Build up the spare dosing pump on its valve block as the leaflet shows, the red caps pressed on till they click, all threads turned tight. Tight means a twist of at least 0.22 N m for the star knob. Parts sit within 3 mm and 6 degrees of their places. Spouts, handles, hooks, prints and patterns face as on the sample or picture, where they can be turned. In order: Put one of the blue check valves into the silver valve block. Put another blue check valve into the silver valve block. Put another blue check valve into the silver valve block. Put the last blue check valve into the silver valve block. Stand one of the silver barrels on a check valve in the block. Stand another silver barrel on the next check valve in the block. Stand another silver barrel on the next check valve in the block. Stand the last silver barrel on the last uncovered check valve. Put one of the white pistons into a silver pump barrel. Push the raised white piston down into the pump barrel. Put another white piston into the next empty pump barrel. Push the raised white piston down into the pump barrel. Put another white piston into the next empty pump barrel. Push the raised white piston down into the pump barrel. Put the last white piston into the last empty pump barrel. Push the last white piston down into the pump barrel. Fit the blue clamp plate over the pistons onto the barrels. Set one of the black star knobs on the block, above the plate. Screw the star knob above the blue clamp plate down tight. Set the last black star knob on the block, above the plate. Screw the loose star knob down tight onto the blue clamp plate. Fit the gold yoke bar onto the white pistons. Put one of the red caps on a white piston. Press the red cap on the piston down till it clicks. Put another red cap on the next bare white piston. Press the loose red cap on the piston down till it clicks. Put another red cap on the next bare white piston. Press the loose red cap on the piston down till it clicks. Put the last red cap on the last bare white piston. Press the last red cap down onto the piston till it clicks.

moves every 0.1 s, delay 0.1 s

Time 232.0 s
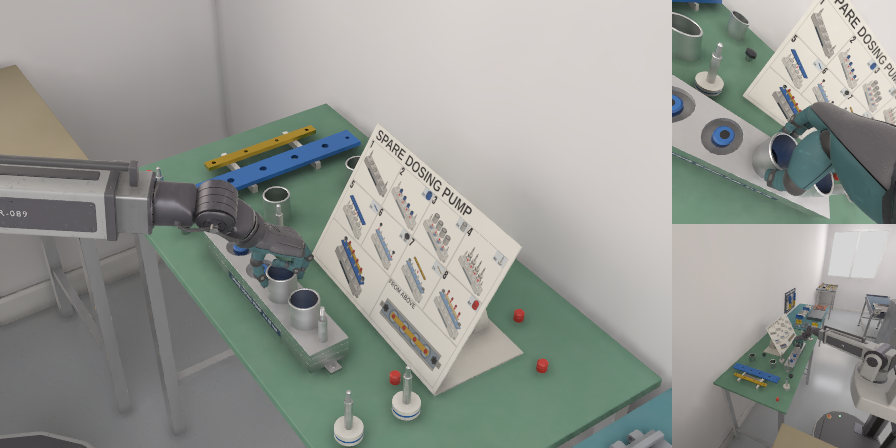C539 R477783566501600497589501546048t515514622i524577623m506577623r492529564l483531557e429729551

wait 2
Rt501522495i499489499m500486496r500500499
Rt500508499i500496500m500495499
Rt500499500i500501500m500501500r499500500l499500500
Rr499500500l499500500
Rt500499500i500501500m500501500r500500499l501500500
R501499500r501500500l501500500
R501494500t500497500i500503500m500503500
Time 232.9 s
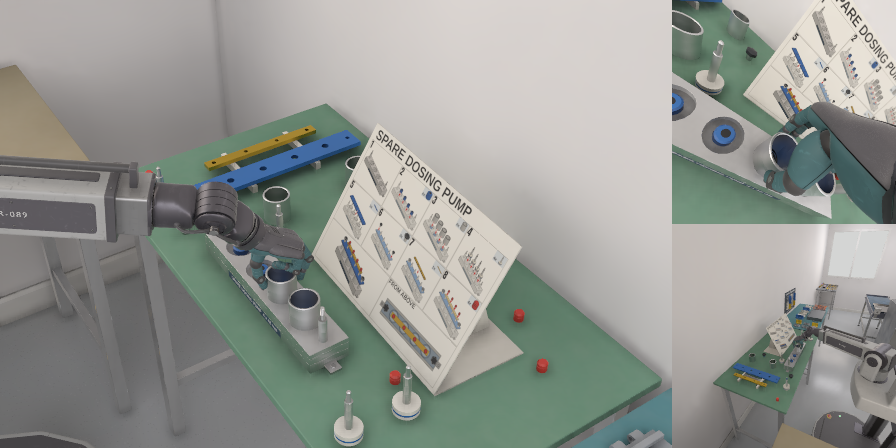C539 R476783566501600497589501546053t515512623i524579623m506579623r492529564l482531556e429729551

R501488502t500495499i500506500m500507500r500500503l500500502
R500480508t500493499i500509500m500509500l500500508
R500475517500499500500t500493499i500511499m500510499r499501509l500500510
R501478532t500492500i500511499m500510500
